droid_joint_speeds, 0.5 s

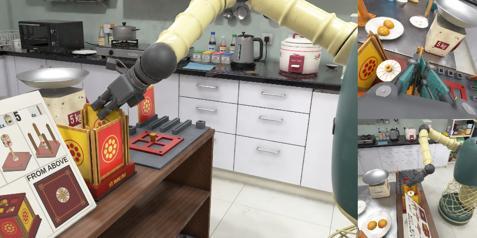R joints 118 8 65 105 59 73 109, 783 169 181, 78 -3 -63, -3 -100 0, 3. Torso joints 538. Base. Camera 209 948 468, 38 -87 -31, -91 -41 1

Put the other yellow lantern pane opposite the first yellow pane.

[-0.03, -0.01, -0.03, 0.01, -0.05, 0.00, 0.04, 0.82, 0.000, 0.000, 0.000, 0.000]
